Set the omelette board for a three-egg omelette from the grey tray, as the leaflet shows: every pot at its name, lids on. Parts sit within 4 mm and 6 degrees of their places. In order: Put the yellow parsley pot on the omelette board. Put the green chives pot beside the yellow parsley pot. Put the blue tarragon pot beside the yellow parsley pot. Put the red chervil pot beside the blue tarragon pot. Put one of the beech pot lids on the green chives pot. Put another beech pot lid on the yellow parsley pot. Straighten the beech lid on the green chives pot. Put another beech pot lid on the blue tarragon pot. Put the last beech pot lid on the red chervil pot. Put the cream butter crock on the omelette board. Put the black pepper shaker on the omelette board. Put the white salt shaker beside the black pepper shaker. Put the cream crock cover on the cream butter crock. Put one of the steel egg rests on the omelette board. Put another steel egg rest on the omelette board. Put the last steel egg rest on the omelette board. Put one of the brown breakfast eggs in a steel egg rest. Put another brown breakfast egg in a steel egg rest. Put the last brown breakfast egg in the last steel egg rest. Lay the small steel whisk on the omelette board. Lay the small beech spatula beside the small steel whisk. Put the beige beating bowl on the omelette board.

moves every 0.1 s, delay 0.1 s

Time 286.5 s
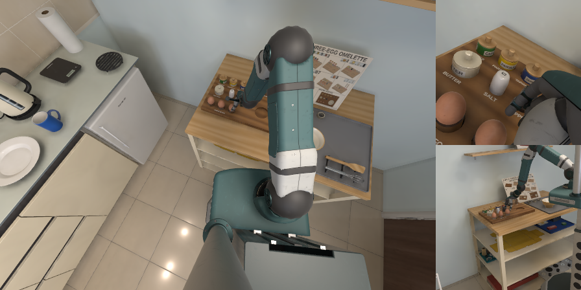C567 R527694394469595505530505595035t515512624i515581626m506544574e541562330

R539488471499508500500
R539490471499509500500
R536491473500508500500
R531492477500507500500
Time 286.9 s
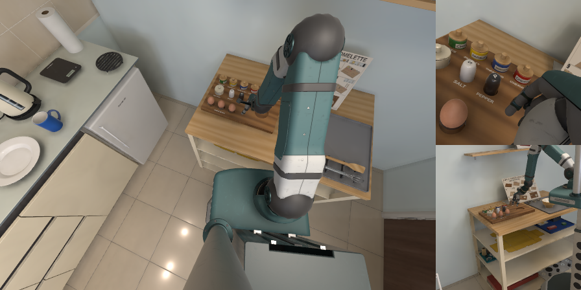C567 R542688383470595508541505591035t515512624i515581626m506544574e549554323

R523494484500505500500
R515497490499504500500
R508498495
hold
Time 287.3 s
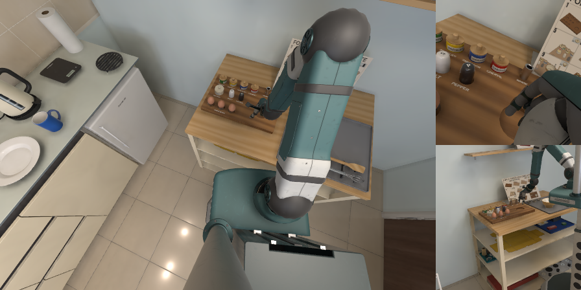C567 R551685376470595511548505588035t515512624i515581626m506544574e554550320

hold
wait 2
Rt500498500i500504500m500500504
Rt500490501i502512501m499505523
Rt500482500i504516500m498528543
